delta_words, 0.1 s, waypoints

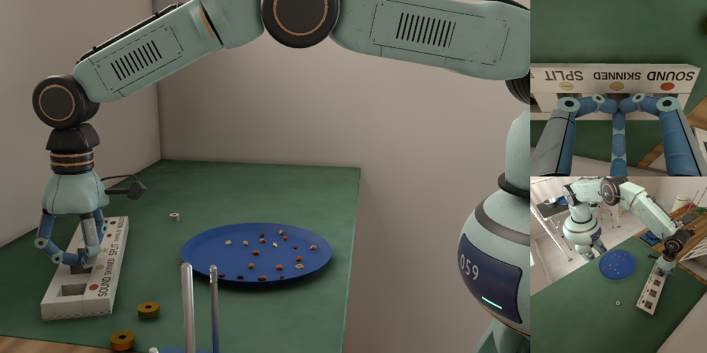R -286 328 730, -2 100 -1, -33 -1 -94, 4, tips 0 -10 132, 10 4 132, -8 5 132. Base. Camera 363, 0 25 97, 100 0 0

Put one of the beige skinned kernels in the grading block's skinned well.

R left 1 down 5 away 1 tipaway 0 close 4t500502499i498499498m503499498 B500500500
